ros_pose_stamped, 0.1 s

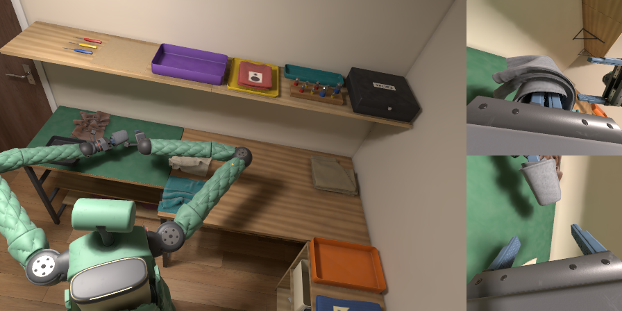R 736 -206 229, 82 11 -56, 56 7 83, 96. L 828 -116 177, 22 -97 6, -87 -17 46, 4. Base. Camera -576 -111 1547, 60 -33 -73, -34 -93 15
right_pose: {position: {x: 0.7365, y: -0.2058, z: 0.2288}, orientation: {x: 0.582, y: 0.665, z: 0.353, w: 0.306}}
right_gripper: {position: 0.0961}
left_pose: {position: {x: 0.8280, y: -0.1159, z: 0.1766}, orientation: {x: 0.622, y: -0.286, z: 0.446, w: 0.577}}
left_gripper: {position: 0.0040}
base: {forward: 0.0000, left: 0.0000, turn_left: 0.000}

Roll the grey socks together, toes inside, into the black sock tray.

right_pose: {position: {x: 0.7499, y: -0.2088, z: 0.2331}, orientation: {x: 0.606, y: 0.692, z: 0.295, w: 0.258}}
left_pose: {position: {x: 0.8323, y: -0.1173, z: 0.1752}, orientation: {x: 0.611, y: -0.315, z: 0.461, w: 0.561}}
left_gripper: {position: 0.0022}
base: {forward: 0.0001, left: 0.0000, turn_left: 0.000}
